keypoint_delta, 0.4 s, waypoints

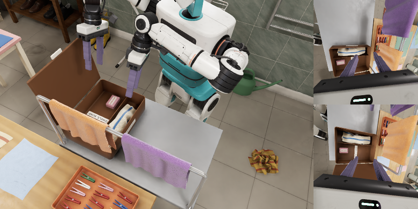R -230 691 729, -8 94 -34, -46 -33 -82, 60. L -68 698 603, -20 94 -29, -22 -33 -92, 61. Base. Camera 1066, 3 79 61, 100 -4 0

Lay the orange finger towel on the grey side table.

R476481468493499480501486482 L506474487469484497496498481 B500500500
